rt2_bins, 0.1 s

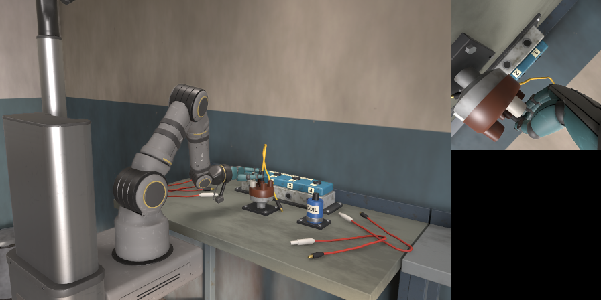R 569 -1 122, 50 -86 -6, 86 50 8, 6, tips 11 30 104, 18 48 105, 5 50 105. Base. Camera -480 -706 463, 76 62 -19, 64 -77 1

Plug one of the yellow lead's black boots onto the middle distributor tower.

0 128 128 127 128 128 128 255 125 117 136 129 135 132 128 132 130 128 128 128
